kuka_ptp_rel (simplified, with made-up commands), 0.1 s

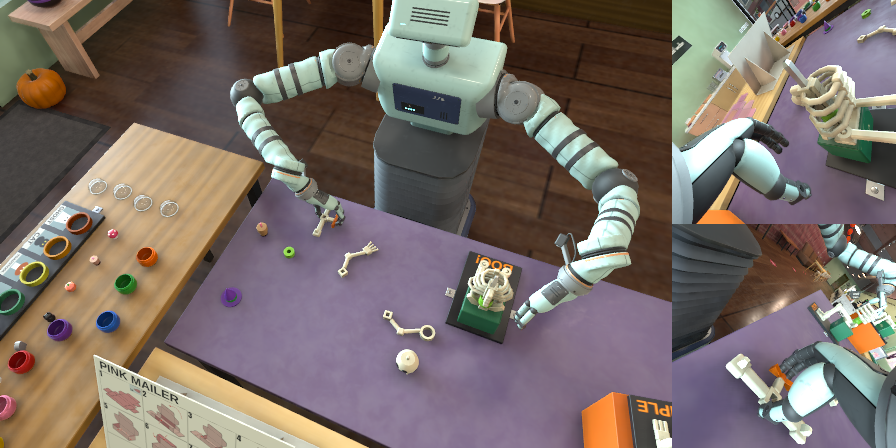R joints 69 73 -59 114 123 -63 -30, 470 -161 26, 4 0 -100, -6 100 0, 43, tips 14 10 105, 19 66 106, 4 66 107. L joints 58 72 -14 81 116 -93 8, 618 391 152, 0 0 -100, -82 57 0, 53, tips 13 -6 105, 18 -72 106, 3 -72 105. Torso joints 128. Base. Camera 1125 230 1098, -49 -28 -82, -40 91 -7

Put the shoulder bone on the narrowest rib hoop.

R: PTP_REL {A1 -0.18, A2 -0.07, A3 -0.04, A4 -0.06, A5 -0.17, A6 0.13, A7 -0.14}
R: GRIP(28.7)
